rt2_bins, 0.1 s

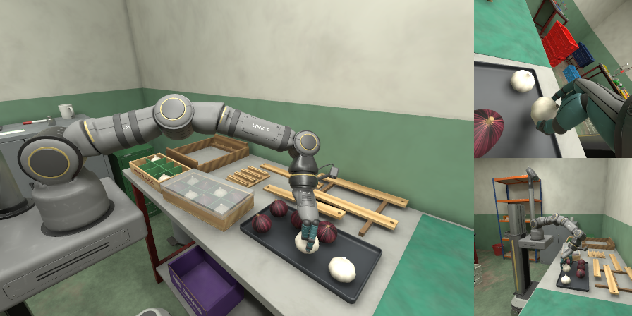R 427 -400 828, 1 0 -100, -80 -60 -1, 29, tips 13 10 104, 12 67 105, 5 36 57. Base. Camera 43 -596 1204, 62 69 -38, 73 -68 -4

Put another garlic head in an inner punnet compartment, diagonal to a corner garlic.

0 134 141 137 128 128 137 210 128 128 128 128 128 128 128 128 127 128 128 128
